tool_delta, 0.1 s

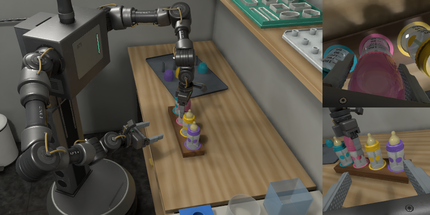R -29 889 1007, 79 20 58, 59 1 -80, 88. L 118 953 1232, 0 100 0, -32 0 -95, 72. Base. Camera 1855, 0 61 80, 100 -1 0

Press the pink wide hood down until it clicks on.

R499500501500500500500 L500499519500500500500 B500500500
